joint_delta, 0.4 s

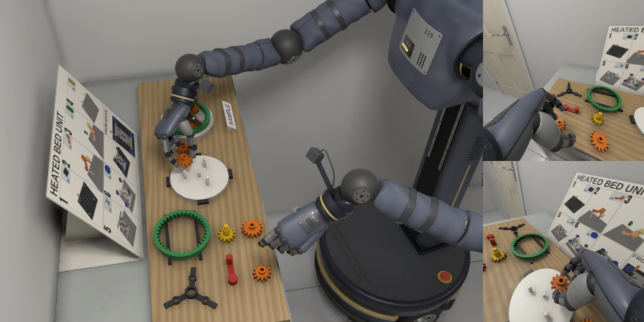R joints 56 6 -26 55 48 -67 8, 714 -40 86, -14 43 -89, 95 30 0, 20, tips 15 21 124, 15 67 125, 6 45 63, -10 43 57, -22 41 52. L joints 30 52 -26 110 40 -64 75, 601 275 129, 28 -49 -82, -88 -48 -2, 32, tips 15 -15 125, 15 -79 126, 6 -44 74, -10 -40 66, -21 -39 60. Torso joints 680. Camera 886 908 1096, -22 -64 -73, -94 34 -1

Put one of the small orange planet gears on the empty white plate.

R519472496438508525462485t500506499i501494499m500500500r500500500l500500500 L517469450419474503435501t500501500i501500499m500500500r500500500l500500500
